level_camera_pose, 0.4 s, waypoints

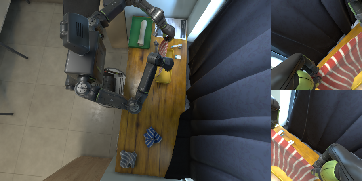R 205 904 370, -1 99 14, 100 1 4, 0, tips 14 42 125, 19 52 126, 3 49 125, -13 47 122, -28 49 109. L 227 912 565, 1 100 3, -96 1 28, 0, tips 16 -46 122, 22 -56 126, 4 -53 124, -13 -49 122, -27 -51 110. Base. Camera 1922, 0 98 20, 100 0 0
R551726343499599514600501504000t500500500i500500500m500500500r500500500l500500500 L557728391501600503404501528000t500500500i500500500m500500500r500500500l500500500 B500500500

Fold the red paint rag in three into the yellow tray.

R553728342t503524490i500485494m501494497r500501500 L559731390501600504404500529000t501487494i498511495m500503498r500499500
